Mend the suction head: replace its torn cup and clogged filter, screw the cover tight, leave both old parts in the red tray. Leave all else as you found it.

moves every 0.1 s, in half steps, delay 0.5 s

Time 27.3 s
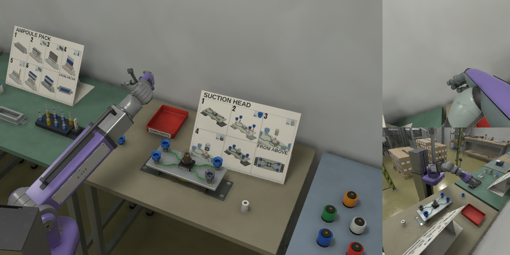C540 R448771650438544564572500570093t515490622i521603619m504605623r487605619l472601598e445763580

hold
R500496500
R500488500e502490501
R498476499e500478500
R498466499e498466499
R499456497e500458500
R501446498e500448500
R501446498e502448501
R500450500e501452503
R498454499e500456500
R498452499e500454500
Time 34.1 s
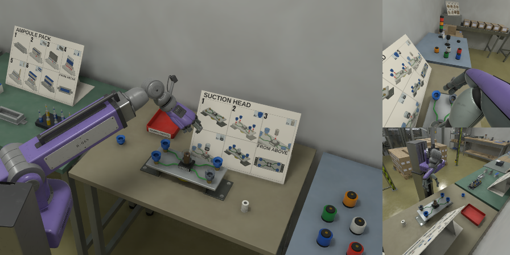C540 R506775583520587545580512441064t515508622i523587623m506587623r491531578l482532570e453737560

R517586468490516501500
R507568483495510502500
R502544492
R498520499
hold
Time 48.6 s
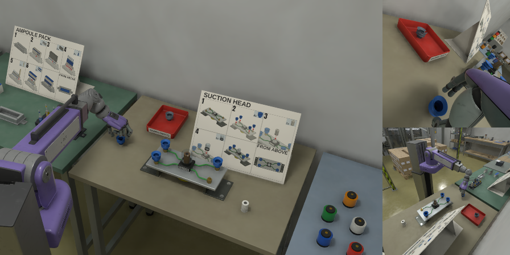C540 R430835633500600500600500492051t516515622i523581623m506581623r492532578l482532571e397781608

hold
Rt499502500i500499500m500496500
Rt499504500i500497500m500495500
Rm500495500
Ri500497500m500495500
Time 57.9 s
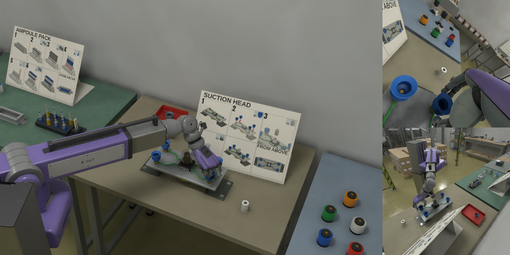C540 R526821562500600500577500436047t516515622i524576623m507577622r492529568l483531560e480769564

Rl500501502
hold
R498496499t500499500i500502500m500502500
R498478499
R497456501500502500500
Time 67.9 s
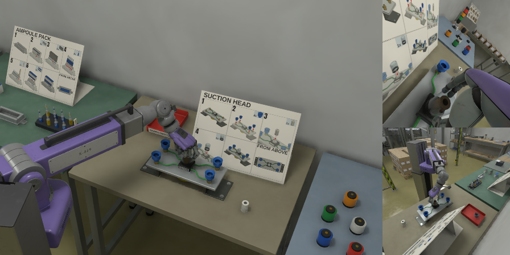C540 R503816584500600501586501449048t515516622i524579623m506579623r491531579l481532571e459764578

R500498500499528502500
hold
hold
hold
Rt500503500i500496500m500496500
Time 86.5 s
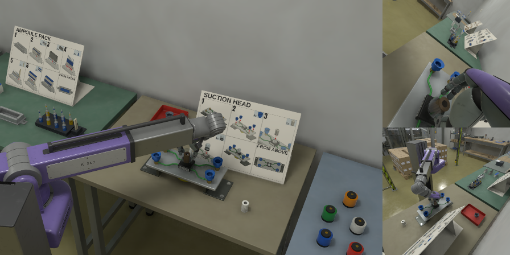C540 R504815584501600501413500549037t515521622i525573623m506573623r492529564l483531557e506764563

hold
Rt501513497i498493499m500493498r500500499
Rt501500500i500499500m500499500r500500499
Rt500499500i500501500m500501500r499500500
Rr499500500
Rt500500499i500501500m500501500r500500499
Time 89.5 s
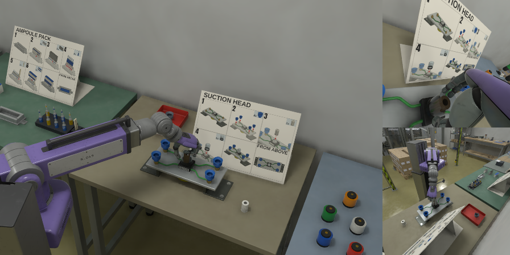C540 R503815584499600500593501536048t515516622i524578623m506579623r491532578l482532570e458764557

R502498501497612501500
R502498501497614501500
R500498500499614502500
R500498500498588504500
R500498500498548504500
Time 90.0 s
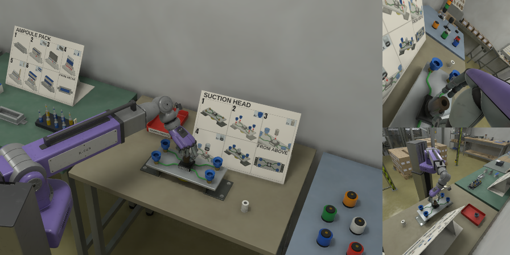C540 R503815584500600502574501433048t515516622i524578623m506579623r491532578l482532570e460764580

hold
hold
R498498499
Rt500501500i500498500m501497499
Rt500504500i500495500m501494499
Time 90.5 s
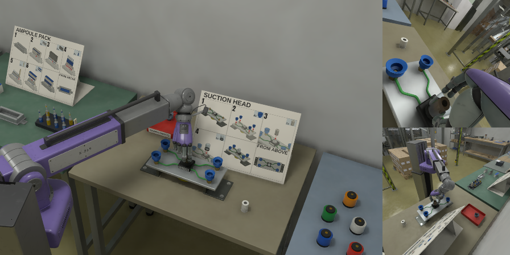C540 R504815584501600501495501400048t515516622i524578623m506579623r491532578l482532570e480764595

hold
Ri500495500m500496500
Ri500498500m500499500
Rt501511498i499494499m499495499r500499497l501499498
Rt502520495i499490498m499490497r500499496l501499496
Rt502523493i499488498m499488496r500499496l502499496
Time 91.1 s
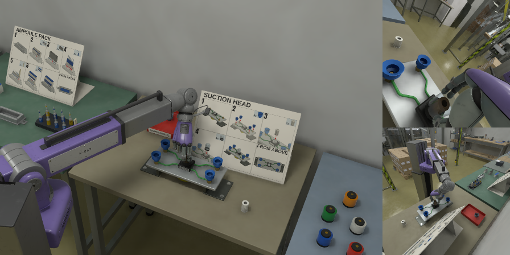C540 R503815584500600500493500400042t515518622i524575623m507575623r491532578l482532570e482764596

R498498499500492500500t502523493i499486498m500487496r500499496l502500496
R498498499500454500500r500499496l502500496
R498496499500414500500r500499496l501499496
R498496499501392498500r500499496l501499496
R500496500501386498500r500499496l500499496
R500494500501386498500r500499496
R498494499501384498500r500499496l500500498
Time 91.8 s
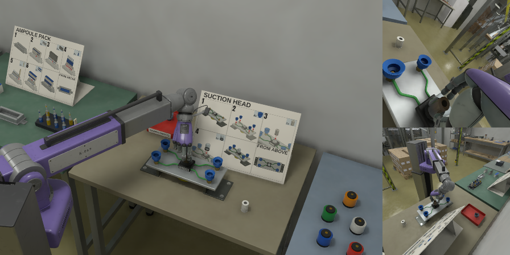C540 R503815584500600500498500400038t515521621i524574623m506573622r492530573l483531565e482764596

R497494501501384498500r500500496l500501499
R497494501501384498500
R497494501501386498500
R498494499504394497500r500500497l501500500
R499494497504430497500
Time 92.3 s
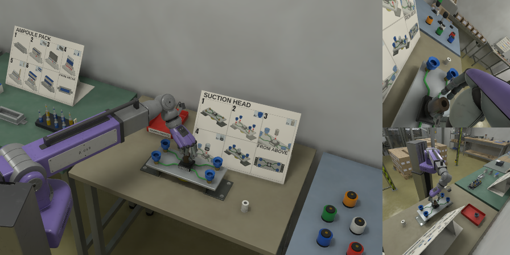C540 R504815584499600500581501441038t515520622i524573623m506573622r492529568l483530559e462764583

hold
hold
hold
R498480499
R498460499
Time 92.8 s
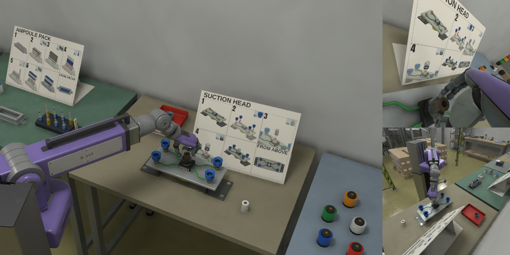C540 R503814584500600499596501527038t515520621i524573623m506573622r492529565l483531557e457763560

R500446500
R500440500
R498438495500508500500
R498442487500518500500
R499464481500528500500
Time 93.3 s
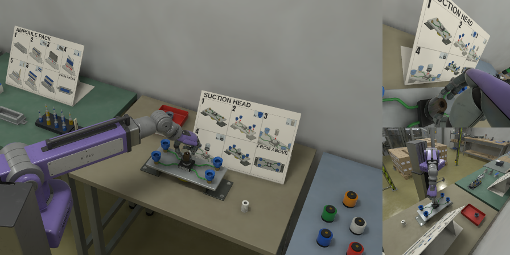C540 R504811584501600500592499538038t515520621i524573623m506573622r492529564l483531556e457762557

R499488477500536500500
R498506474500540500500
R496514473500540500500
R496518473499540502500
R496518473499540502500
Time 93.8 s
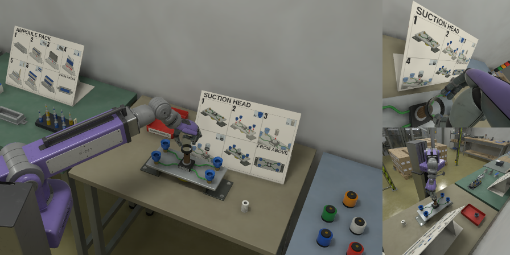C540 R503797582501600500595499530038t515520621i524573623m506573622r492528564l483531556e457750557

R496516473498540499500
R493518471498540499500
R493518471500540500500
R493516471500538500500
R491516470499538502500
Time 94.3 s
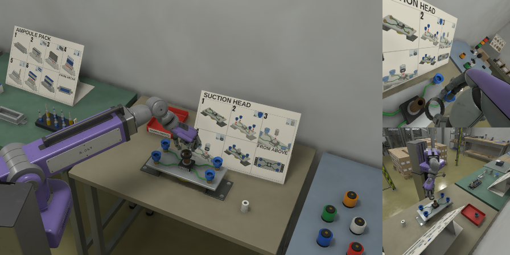C540 R503799575500600501600500495038t515520621i524573623m506573622r492529564l483531556e454751558

R489518469499540502500
R491520470497540501500
R491520470498540499500
R489524469500540500500
R490530467499540502500
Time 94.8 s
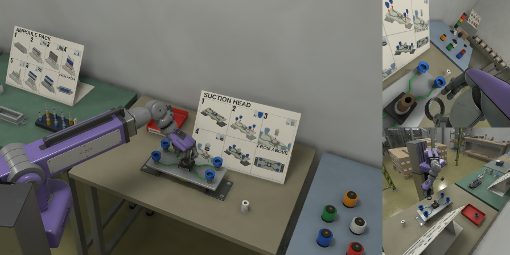C540 R502804568500600501592500461038t515520621i524573623m506573622r492529564l483531556e454755560

R490544467499538502500
R491556470500536500500
R492578477500530500500
R494592485499520502500
R497584494499510502500
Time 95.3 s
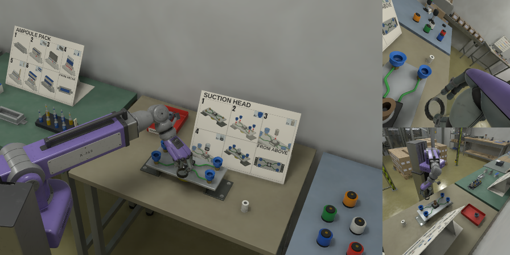C540 R499810559500600501572500431038t515520621i524573623m506573622r492529564l483531556e455759562

R499562497
R500538500
R498524499t503523493i498486497
R498512499
hold
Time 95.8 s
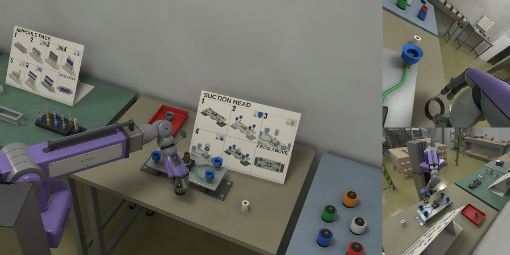C540 R497829554500600501552500415038t515520621i524573623m506573622r492529564l483531556e459773561

R500500500
hold
hold
Rt501512497i499493499m500494498r500500499
Rt499500500i501500500m500501500r500500499l500500499
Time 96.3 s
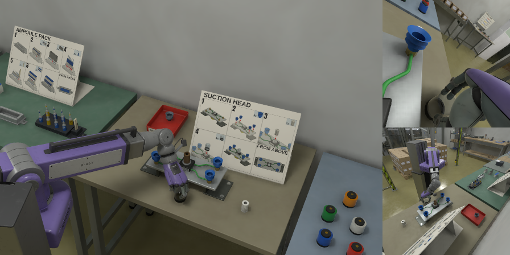C540 R497836553500600500552500414038t516520621i524573623m506572622r492529564l483531556e459781562

Rt500499500i500501500r499500500l499500500
Rm500501500r499500500l500500501
Rt501500500i499501500m500501500r500500501l500500501
Rt500499500i500501500m500501500r501500500l501500500
Rt500496500i500505500m500505500l501500501
Rt500495500i500506500m500506500r500500504l500499505
Rt500497500r499502509l500501509
Rl500500506
Rm500501500r499501505l499502509
Rr500501503
Rr500501503
Rr500501502
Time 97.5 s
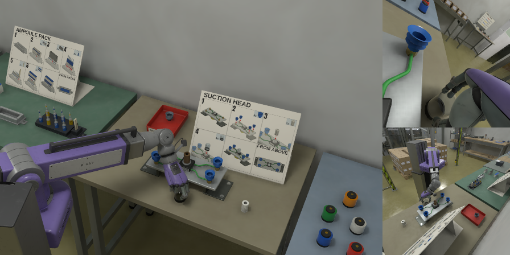C540 R498837553500600500552501414049t516514622i524579623m506578622r493528566l483530558e459781562

Rl501501502
R499496502i500497500m500499500r500500501
R499480502t500504500m500497500
R500458500t500505500i500496500r500500499l501500500
R499428502t500499500i500499500m500500501r499500500l500500501
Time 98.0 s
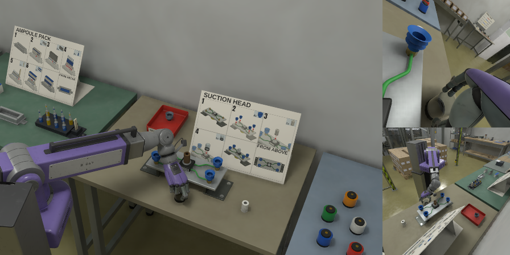C540 R498837553500600500552501414052t515514622i524581623m506581622r492531577l482532570e459781562

R500408509502498496500t499501500m500500501
R504402530505494491500t500505499i500497500m500496499r500500499l500500499
R509406555508492486500t500499500i500501500m500499499r500500499l501500500
R513424580511488479500t500498500i500501500
R515446594514484474500t500498501m500502501
R517470603517482473500
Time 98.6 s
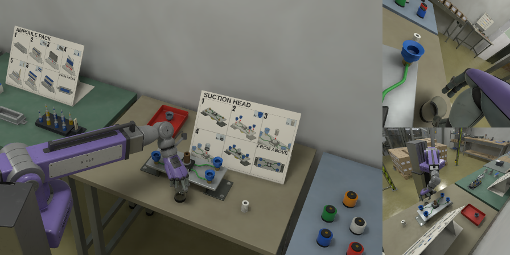C540 R498826554500600501552501414048t515516622i524577623m506579623r491531578l482532570e459775562

R516490595516484475500
R511522568512488482500t500501500
R505548532507494490500
R501556510
R499544502
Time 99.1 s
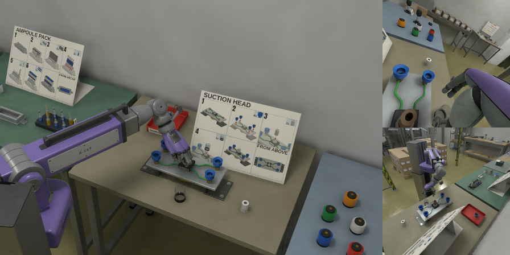C540 R501807572516598510560499420047t515516622i524578623m506578623r491531578l482532570e455759570

R498524499
hold
R500500500
hold
hold
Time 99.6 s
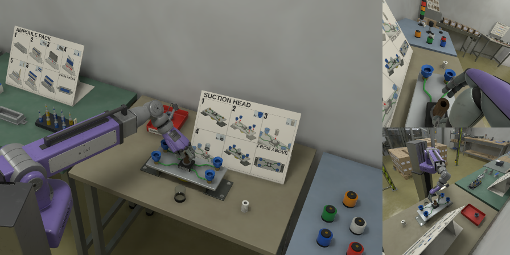C540 R503815584525595518565498424046t515517622i524578623m506578623r491531578l482532570e451767576

Rt500503500i500497500m500496500
Rt500505500i500495500m500494500
Ri500495500m500494500
Rt500504500i500496500m500494500
Rt500504500i500496500m500494500
Rt500504500i500496500m500494500
Rt500504500i500496500m500494500
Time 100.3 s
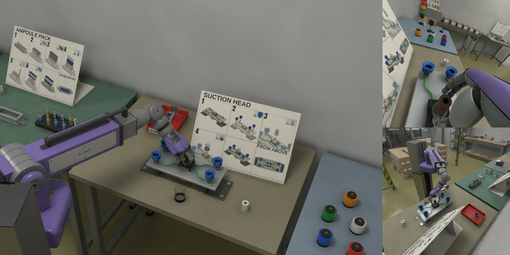C540 R503817584525595519565498424043t515518622i524576623m506576623r491531578l482532570e451769576

Rt500505500i500496500m500494500
Rt500505499i500496500m500499499
Rt499505500i500496500
Rt499502500i500496500
Rt500501500i500499500m500498500
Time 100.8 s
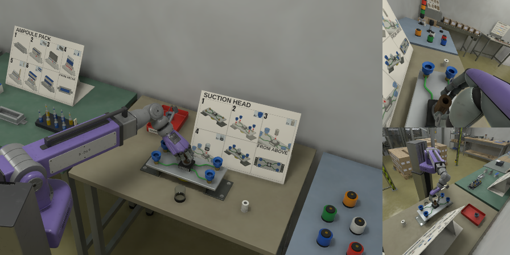C540 R503817584525595519565498424028t515525622i524569623m506566623r491531578l482532570e451769576

Rt501507497i499497499m500494498r500499498l501500499
Rt502514495i499494498m499491497r500499496l501499497
Rt502518493i499491497m499490496l502499496
Rt502517494i499492498r500499496l502499496
R498490499r500499496l502500496
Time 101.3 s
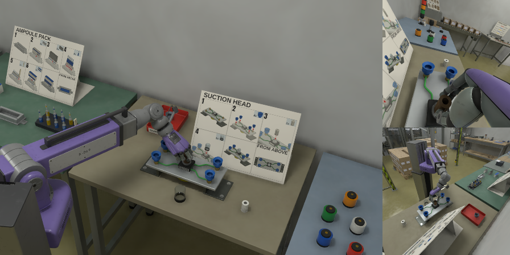C540 R503817584525595519565498424022t515529622i524565623m506566623r491531578l482532570e451769576

R498474499r500499496l501499496
R499454502i499492498r500499496l501499496
R499438506500498500500r500499496l501500496
R492432523500490500500r500499496
R482436549501478498500r500499496
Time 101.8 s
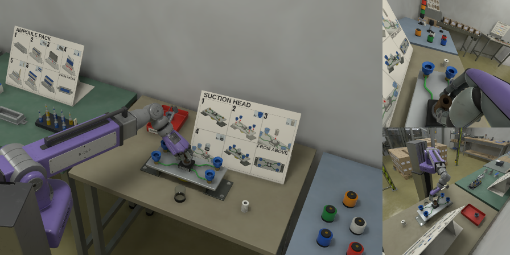C540 R503817584525595519565498424018t516531621i524564622m506564622r491530574l483531565e451769576

R474456572501468498500i498492498r500500496l500500498
R473484583501464498500
R474506586501462498500t501516494r500500496l500501499
R472516585501462498500
R471516587504462497500
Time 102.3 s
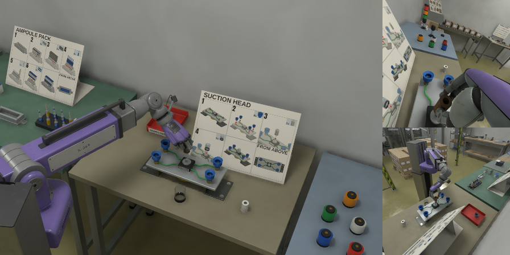C540 R502803587524595520569498427018t516531621i524563622m506563622r492529569l484530559e451759577

R471516587504462497500
R471516587503462499500
R471516587501462498500
R471516587503462499500
R472516585503462499500
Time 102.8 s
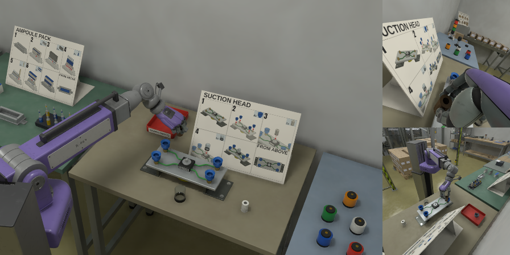C540 R495802609518595526588497453018t515531621i524564622m506563622r492528565l483531557e444757586

R473516588503462499500
R473516588503462499500
R472524585503462499500
R471534587503462499500
R477550576503468499500
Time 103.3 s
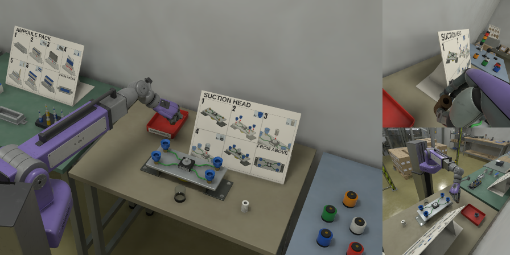C540 R487806632509594532599496484018t515531621i524564622m506563622r492528565l483531556e440761595

R483568557503474499500
R488570534503484499500
R494558515503492499500
R498536504
R501516498
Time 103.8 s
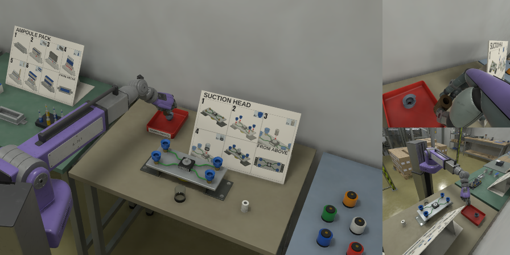C540 R479812654499594534598495517018t515531621i524564622m506563622r492528565l483531556e439766607

hold
hold
hold
hold
hold
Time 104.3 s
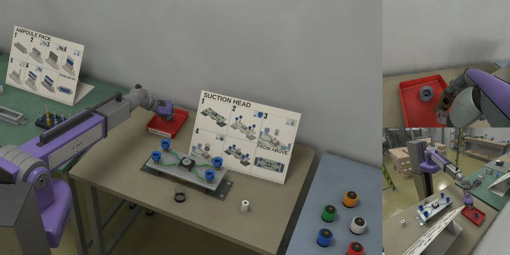C540 R477826661497594535596494527018t515531621i524564622m506563622r492528565l483531556e440778611

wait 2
R499516497
R499534497
R499544497
R499544497
R501534498
R501524498t500516495r500501498
hold
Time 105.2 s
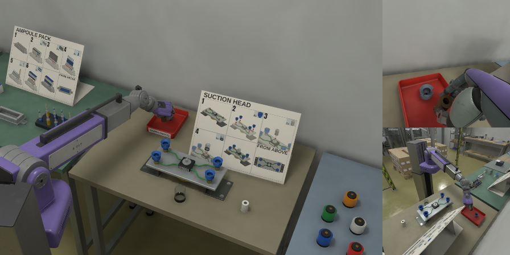C540 R477829661496594535596494527018t515531621i524564622m506563622r492528565l483531556e440780611

R498502499
hold
hold
hold
Rt500508498i499496499m500496499r500500499
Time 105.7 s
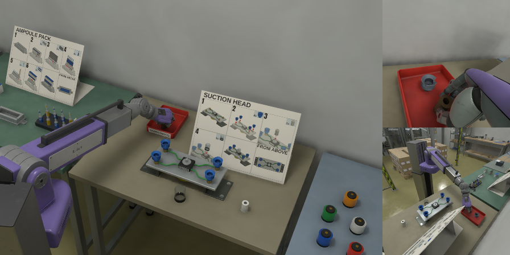C540 R477838660496594535596494527018t515531621i524563622m506564622r492529565l483531556e440788611

Rt500501500i500499500m500501500r500499500l500499500
Rt500499500i500501500r499500500l500500499
Rr500501500l500501500
Rt500499500i500501500m500501500r500501500l500501500
Ri500501500
Rt500495500i500505500m500505500l500500501
Rt500492500i500510500m500509500r500500503l500500507
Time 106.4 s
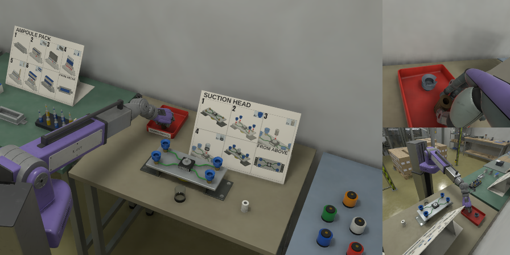C540 R477838660497594535596494527020t515530622i524564623m506565623r492529565l483531556e440789611

Ri500508500r499502506l500500506
Ri500504500m501504500r499501509l500500507
Rl500499507
Rr500500505l500500506
Rr500501503l500501506
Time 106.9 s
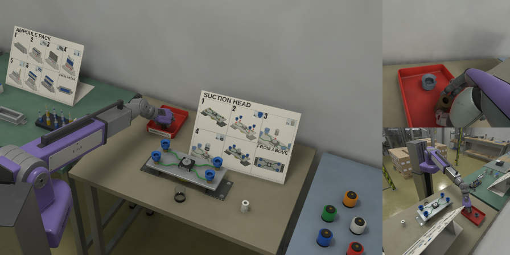C540 R477838661496594535596494527028t515526622i524569623m506569623r492529565l483532557e440789611

Rr500501502
hold
hold
R501480498t500497500i500502500m500503500
R501458498
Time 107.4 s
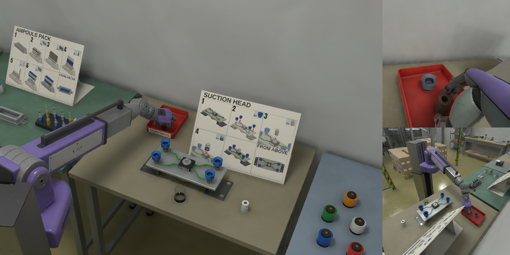C540 R477838661496594535596494527039t515521622i524575623m507574623r491531576l482531567e440789611

R501428494i500502500
R502410488498502499500
R509402471498508499500
R518408451500514500500
R527428426500520500500
R533452411500524500500
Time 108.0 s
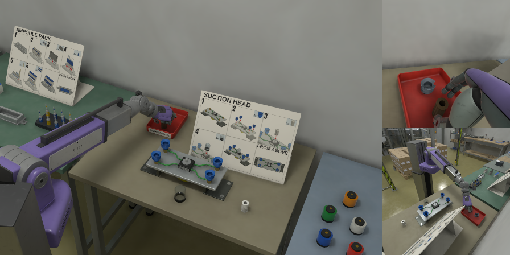C540 R477832660497594535596494527044t515518622i524576623m507577623r491532578l482532570e440785611

R538474400498528499500
R539488396498530499500
R542496393498530499500
R545498392498530499500
R548498396497530501500
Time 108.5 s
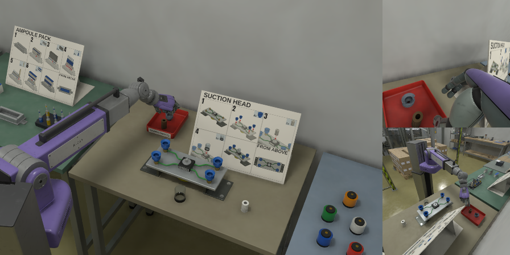C540 R482811648501594535599493516044t515518622i524577623m507577623r491532578l482532570e440767604

R549500397495530502500
R553500399495532502500
R556498401495532502500
R560498403494530503500
R563498405493530505500
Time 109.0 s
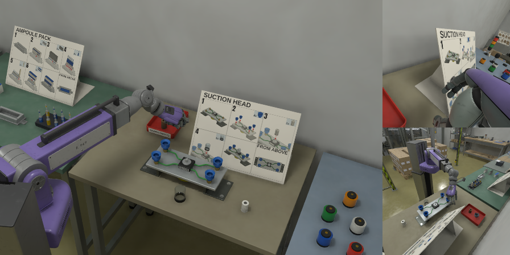C540 R493808622509594533599493491044t515518622i524577623m507577623r491532578l482532570e443764587

R567498407493532505500
R569498408493532505500
R572500409492530507500
R575500413491530509500
R578498415491530509500
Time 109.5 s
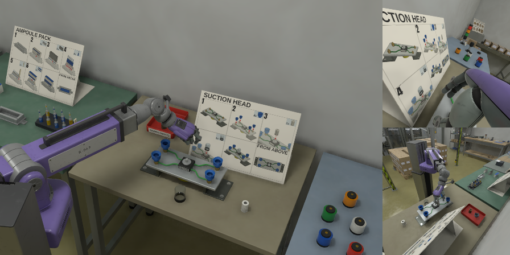C540 R507808596514596526594495465044t515518622i524577623m507577623r491532578l482532570e452762575

R579498418491530509500
R582498420490530510500
R583500422489528512500
R584504425490528510500
R583512427490528510500
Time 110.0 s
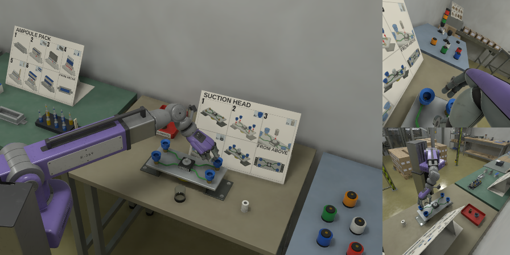C540 R524807575514598517583498444045t515518622i524577623m507577623r491532578l482532570e470760566

R578532431492526511500
R569554440493522510500
R549574456494516506500
R530582473495510504500
R513570489
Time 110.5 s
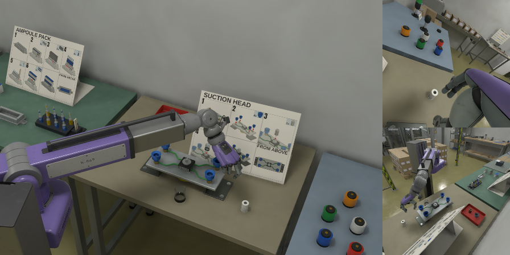C540 R547808553507600506564500423045t515518622i524577623m507577623r491532578l482532570e497758560

R503548495498502499500
R498524499
hold
R497500501
hold
